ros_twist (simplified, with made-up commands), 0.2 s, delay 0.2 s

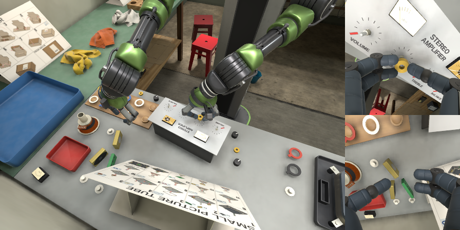R 638 -193 169, 0 0 -100, 0 100 0, 34, tips 0 -26 129, 12 25 131, -12 25 130. L 482 41 140, -1 0 -100, 57 -82 0, 13, tips 0 16 129, 12 -14 131, -12 -14 131. Base. Camera 854 176 703, -48 -33 -81, -53 85 -4

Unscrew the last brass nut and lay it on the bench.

right_twist: {linear: {x: 0.000, y: 0.000, z: 0.000}, angular: {x: 0.00, y: 0.00, z: 0.00}}
right_gripper: {position: 0.034}
right_thumb: {thumb_x: 0.000, thumb_y: 0.000, thumb_z: 0.000}
right_index: {index_x: 0.000, index_y: 0.000, index_z: 0.000}
right_middle: {middle_x: 0.000, middle_y: 0.000, middle_z: 0.000}
left_twist: {linear: {x: -0.149, y: 0.134, z: -0.003}, angular: {x: -0.03, y: 0.00, z: 0.14}}
left_gripper: {position: 0.000}
left_thumb: {thumb_x: 0.000, thumb_y: 0.000, thumb_z: 0.000}
left_index: {index_x: 0.000, index_y: 0.000, index_z: 0.000}
left_middle: {middle_x: 0.000, middle_y: 0.000, middle_z: 0.000}
cmd_vel: {linear: {x: 0.000, y: 0.000}, angular: {z: 0.00}}
